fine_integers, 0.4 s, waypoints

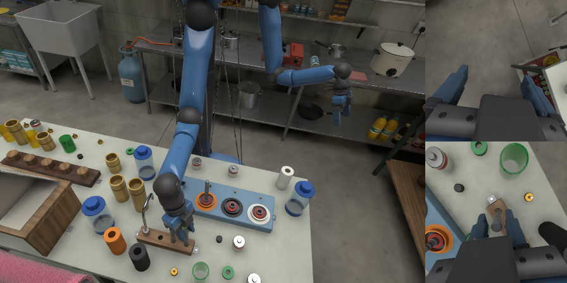R 439 -622 128, 30 4 -95, 13 -99 0, 33. L 584 235 234, 42 -2 -91, -4 -100 0, 94. Base. Camera 716 -855 925, -46 54 -70, 73 68 6
43932,-62237,12814,-30822,-1960,-4764,3271,58384,23528,23365,30596,-640,6674,9400,0,0,0

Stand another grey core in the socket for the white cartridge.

43925,-62224,12825,-30825,-1959,-4756,0,58390,23527,23358,30595,-640,6672,9400,-10,3,0
